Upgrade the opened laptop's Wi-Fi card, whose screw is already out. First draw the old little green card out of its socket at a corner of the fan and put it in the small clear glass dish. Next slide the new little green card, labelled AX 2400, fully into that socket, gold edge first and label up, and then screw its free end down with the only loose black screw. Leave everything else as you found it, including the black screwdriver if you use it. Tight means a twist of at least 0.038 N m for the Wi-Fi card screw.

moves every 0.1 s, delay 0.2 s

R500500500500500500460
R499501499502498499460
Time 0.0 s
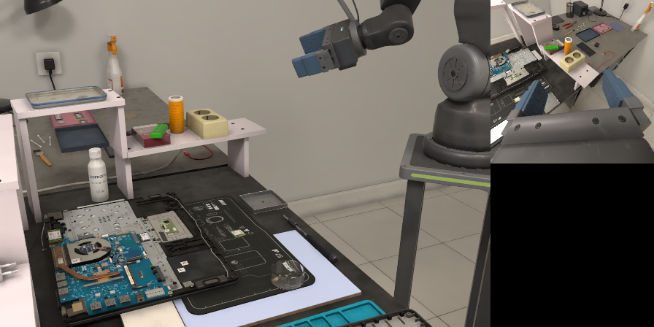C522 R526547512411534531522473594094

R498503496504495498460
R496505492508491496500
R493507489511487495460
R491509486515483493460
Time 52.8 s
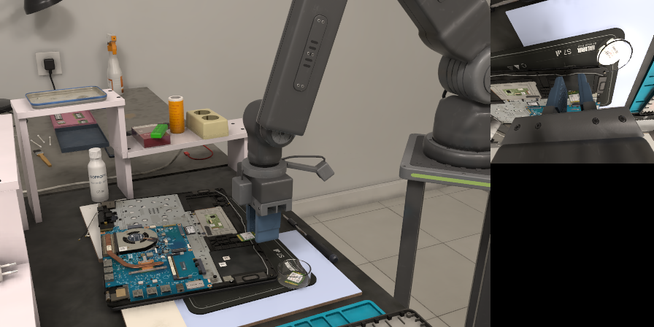C522 R504606437498600501544502410021

R441499509508471508500
R442499512509471507500
R444500516511472504500
R446500520513472501500
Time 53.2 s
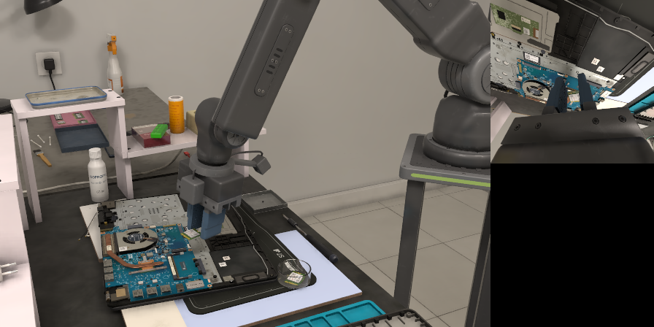C522 R482606438486599504573513432021

R449500524514472497500
R452499527514473494500
R456500529514474491500
R460500530514475489500
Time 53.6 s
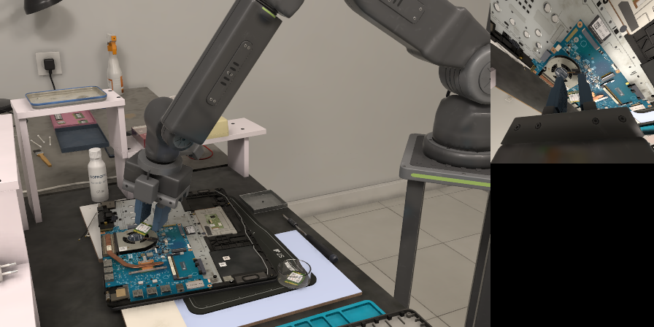C522 R457605447480597514594523475021

R466500531513477488500
R472500529511480489500
R480506524508485492500
R487511517505491496500
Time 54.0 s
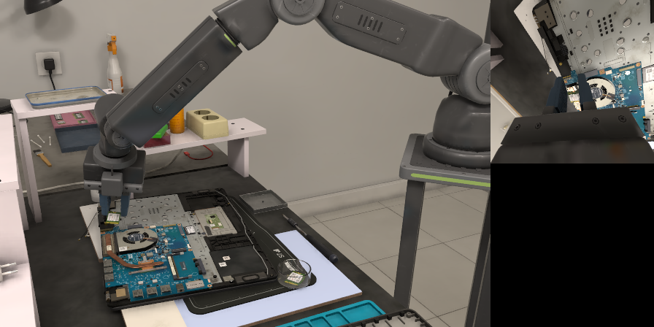C522 R440605459487595527599509514021

R493514511502496498500
R497513506
R499508503
hold
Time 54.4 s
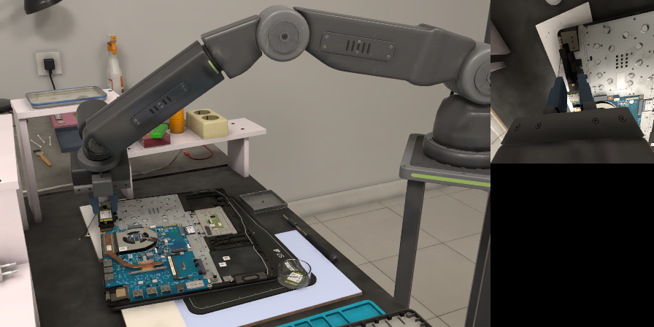C522 R434609467491594533596500529021

hold
hold
hold
R499501499500499501500
R499503498
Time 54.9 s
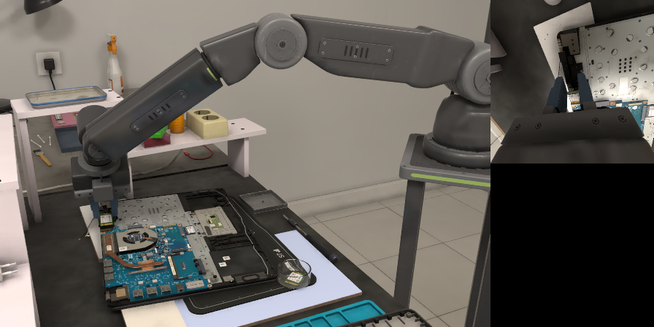C522 R434611468491594533596500529021

hold
R500502498
hold
hold
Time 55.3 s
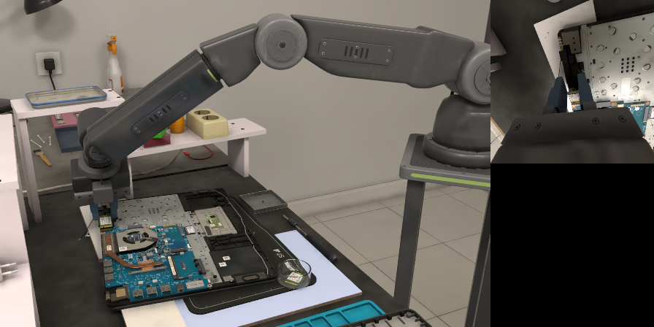C522 R434612468490594533596500530021

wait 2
R501500499
R501500498
R501500498
R500500498
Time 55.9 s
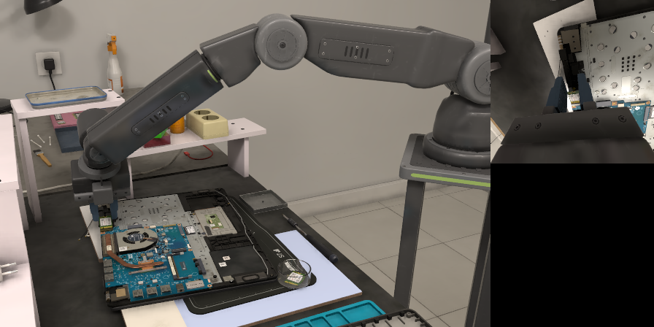C522 R434612467490594533596500530021

R500500498
R500501498
R501501498
R500500500500500500500
hold
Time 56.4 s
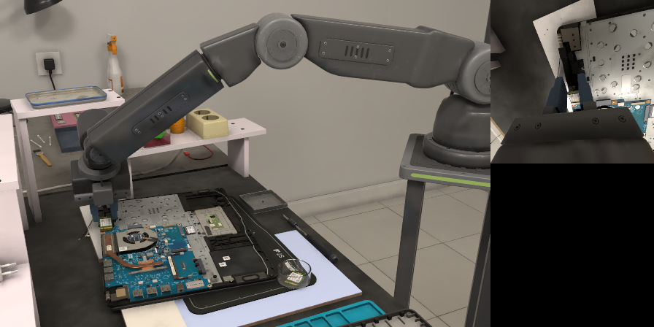C522 R434612466489594533596500530021

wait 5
R500500501
R499500502
hold
R500500501
hold
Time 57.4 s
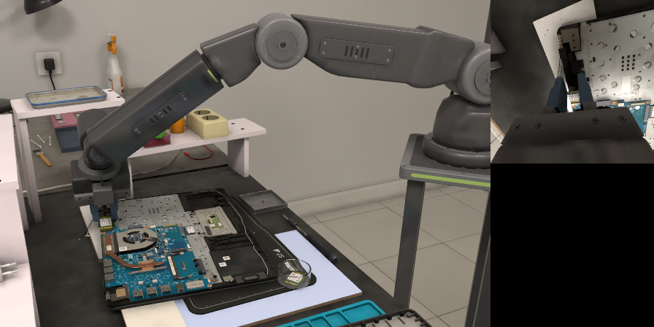C522 R434612467489594533595500530021

R500500499
R500500498
R501501498
R501501498
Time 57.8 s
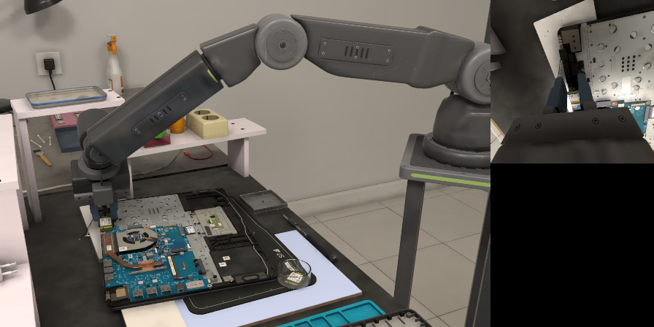C522 R434612467489594533596500530021

hold
R500501498
hold
hold
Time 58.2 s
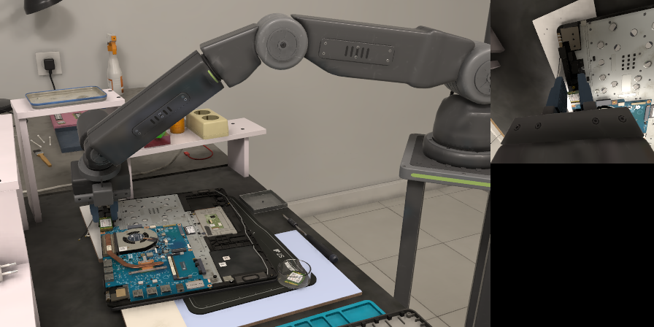C522 R434612466490594533596500530021

R501501499500500500510
R501501499500500500509
hold
hold
hold
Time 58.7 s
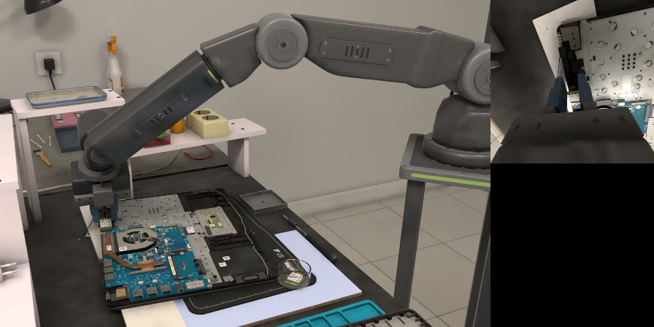C522 R434612466489594533596500530021

hold
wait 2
R500492497500500500504
R501485495
R502482494
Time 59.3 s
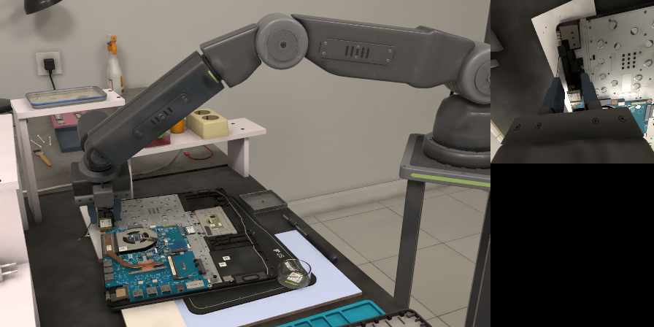C522 R434612466490594533595500530030

R502486495
R501491497
hold
hold
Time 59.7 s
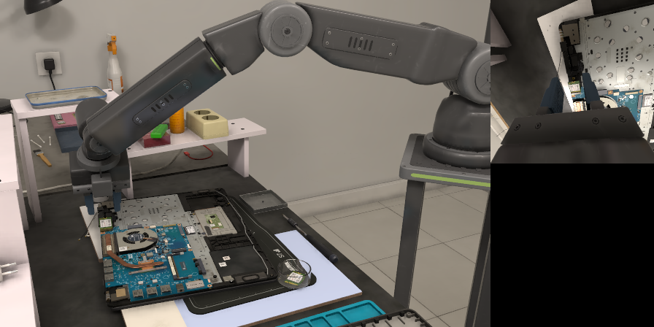C522 R435607464489594533595500530034

R500500500
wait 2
R502495501499502500496
R505491501498505500500
R510492503496511501500
R516496505494518502500
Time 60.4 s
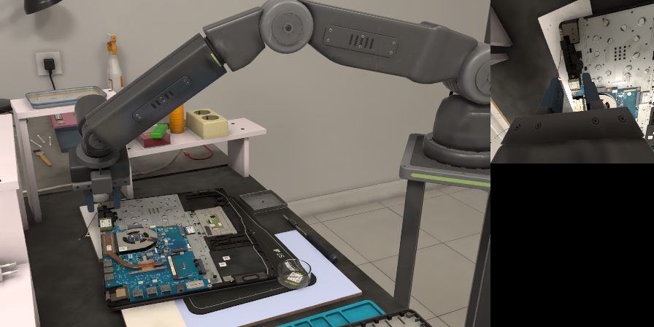C522 R435605463490594533596500529034

R521498507493524503500
R524498507492527503500
R526499507492529502500
R527499507493529501500
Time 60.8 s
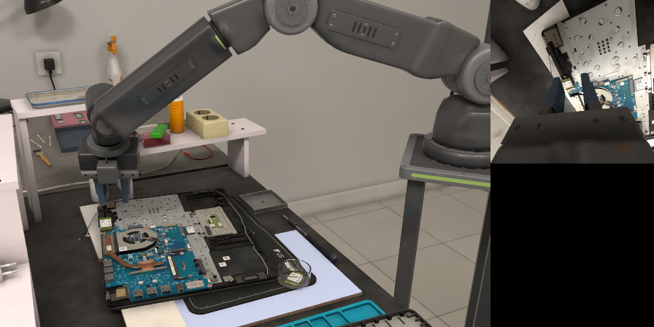C522 R441602465494596527600504505030

R528499506493529501500
R529500506494529501500
R529500506494530501500
R529500504495530500500
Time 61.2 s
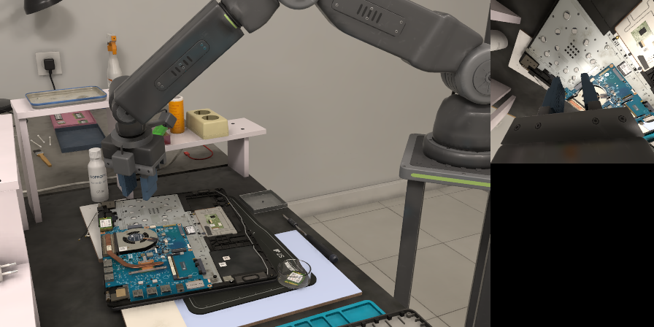C522 R452602468501598518593506464030

R529501504496530499500
R530502504496530499500
R530501503496530499500
R530501503497530499500
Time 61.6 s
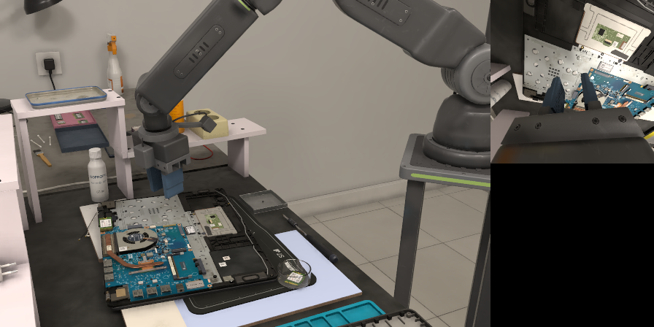C522 R465602470506599509569502428030

R530502503498530498500
R531503502498530498500
R531503502498530498500
R532503502498530498500
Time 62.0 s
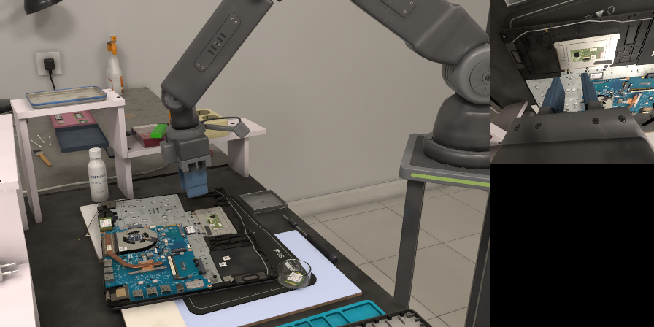C522 R477603471510600501531498405030

R532504501499530497500
R532504501499530496500
R531505500500530496500
R532505500500530496500
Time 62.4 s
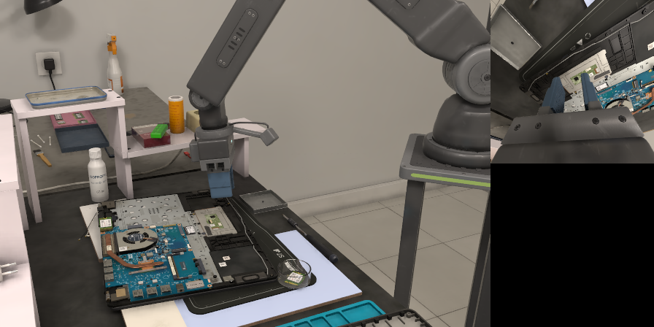C522 R491604472511599494488495401030

R532506500500530496500
R532506500501530496500
R532506499501529495500
R532506499501528495500
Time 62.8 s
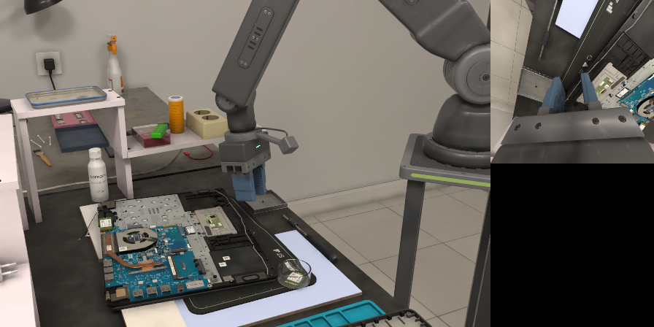C522 R504606472513598488447497415030

R529506499501526495500
R524505498501522496500
R518504499501516497500
R512503499501510498500
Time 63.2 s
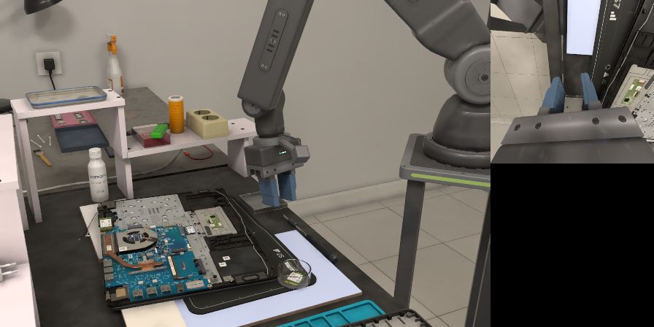C522 R517609472514598484417502444030

R505501500
R502500500500501500500
R500500500
hold
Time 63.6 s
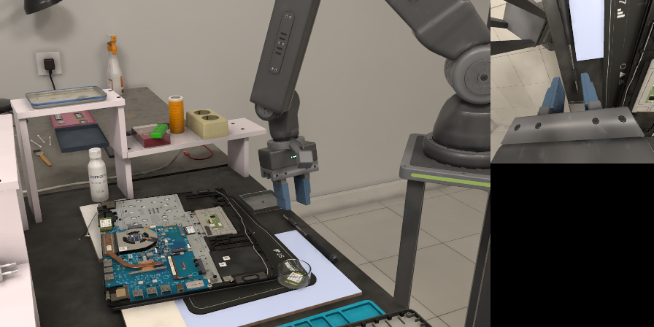C522 R522610471514598483409506458030

hold
R500509498500501500494
R500517496
R500521496
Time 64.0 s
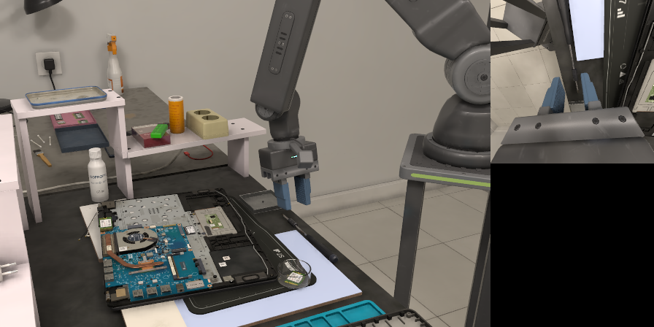C522 R522610471513598483409505459030

R500519498
R500512500500500500495
hold
R500500500
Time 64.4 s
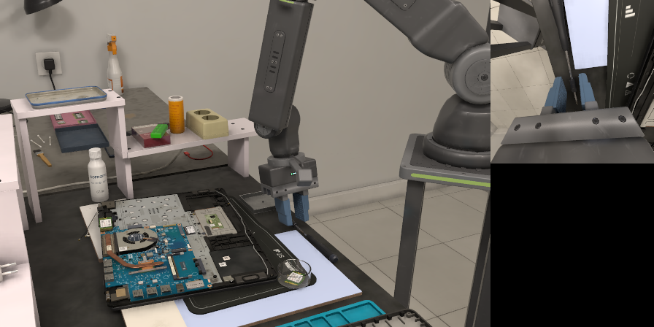C522 R522619470514598483409506459022

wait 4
R500501500
hold
R500502500
R500503500
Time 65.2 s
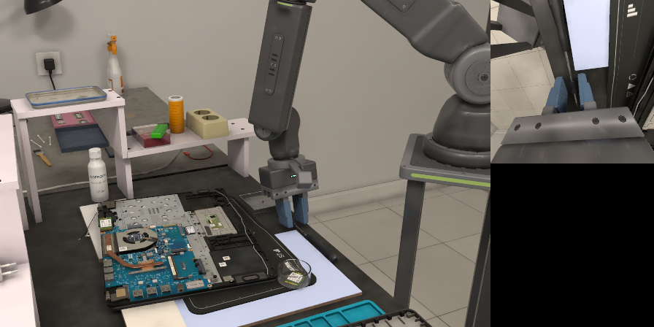C522 R523619470514598483409506460022

R500503500
R500500500
hold
hold
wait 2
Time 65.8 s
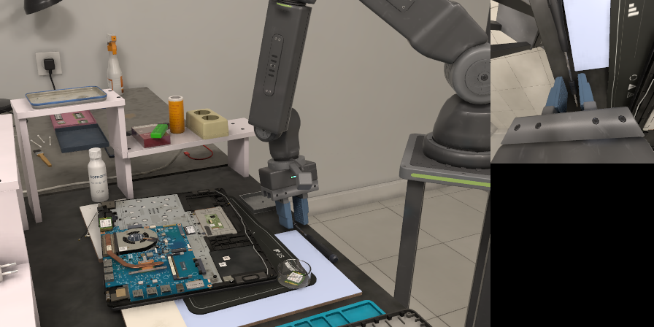C522 R523619470513598483409506460022

hold
R500500500500500500478
hold
hold
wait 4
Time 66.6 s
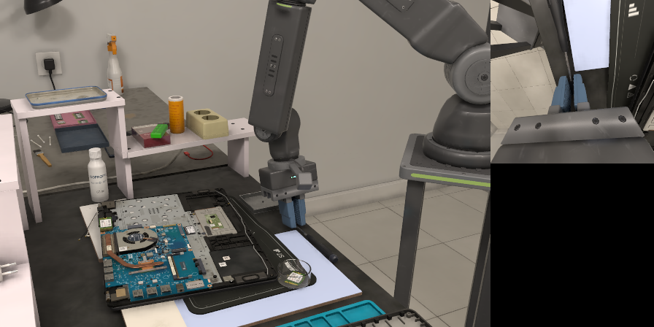C522 R523619470514598483409506460009

hold
R500493500
R499484500
R494475499500501500500
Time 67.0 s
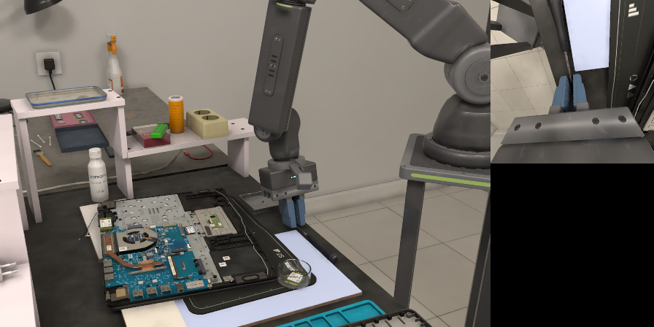C522 R523619470514598483409506460008

R486472498500502500500
R471479497500503500500
R459488496500503500500
R453495494499504500500
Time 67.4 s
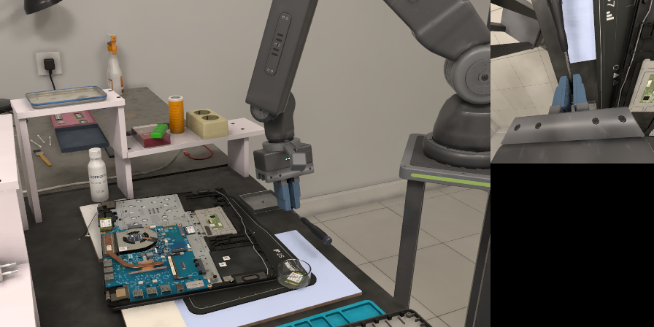C522 R518609470513598483408505461008

R452498492499505500500
R455501492500505500500
R460504492501504501500
R471508494500503501500
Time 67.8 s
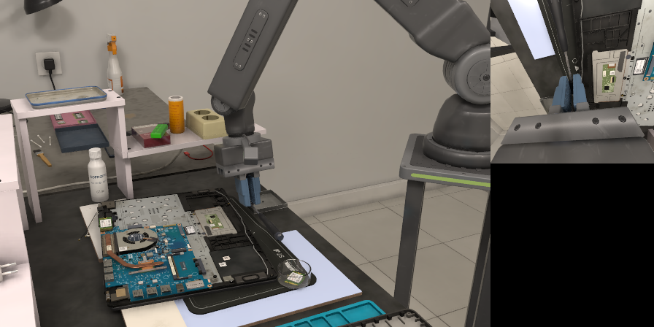C522 R499607467512598482406506467008

R482511496
R492513498
R498513499
R500508500
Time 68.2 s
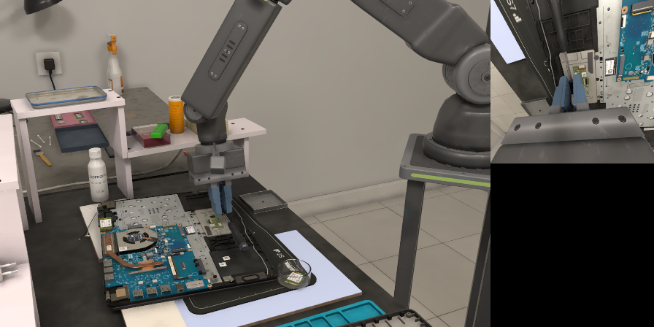C522 R488611465511598481405505470008

hold
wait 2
R500501500
R500502500
R500502500
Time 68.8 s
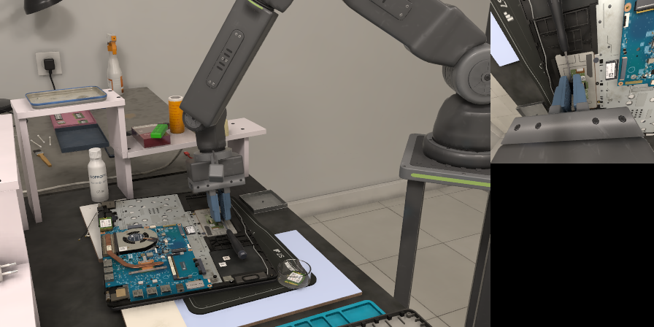C522 R488614465511598481405505470008

R500502500
R500502500
R500503500
R500500500
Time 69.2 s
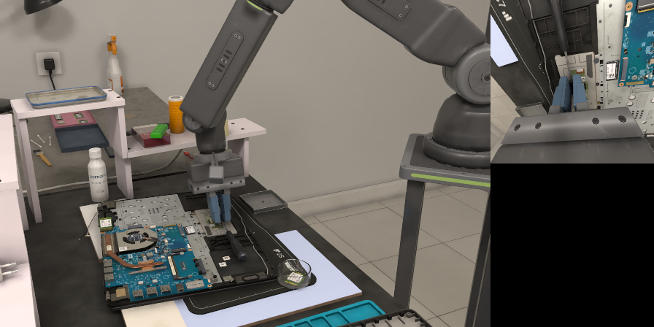C522 R488614465511598481405505470008

hold
hold
hold
hold
hold
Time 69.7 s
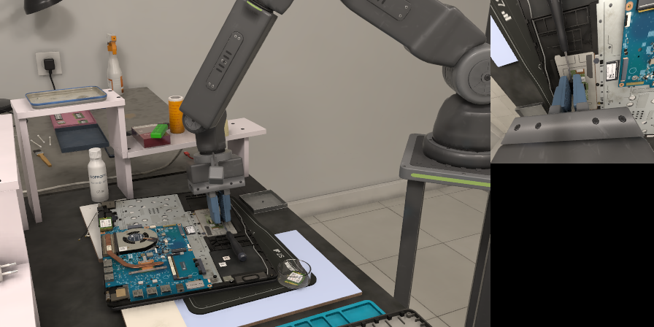C522 R488614465511598481405505470008

R500500500500500500510
R500500500500500500508
hold
hold
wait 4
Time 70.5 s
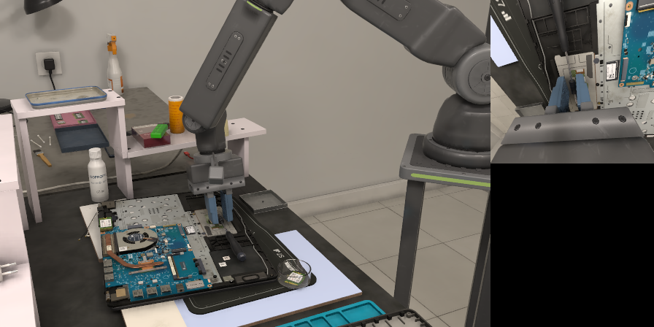C522 R488614465511598481405505470016

R501500499500500500510
R503497493
R505495485501500500500
R507496477503500502500
